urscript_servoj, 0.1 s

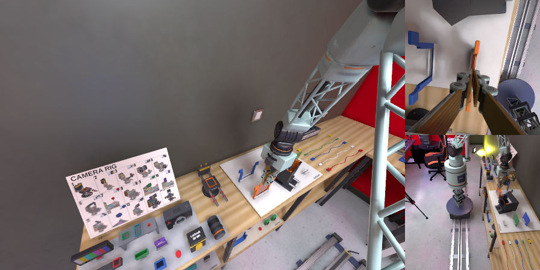R joints -17 36 121 0 23 49, 640 190 142, -1 0 -100, -52 -85 0, 2. Torso joints 221. Base. Camera 55 255 815, 69 41 -60, 51 -86 0
servoj([-0.3029, 0.6300, 2.1180, -0.0010, 0.3998, 0.8543])
rq_move(251)
set_torso([0.221])
set_base([0.000, 0.000, 0.0000])

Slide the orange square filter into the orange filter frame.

servoj([-0.3026, 0.6617, 2.1273, -0.0014, 0.3555, 0.8544])
rq_move(255)
set_base([0.000, 0.000, -0.0001])
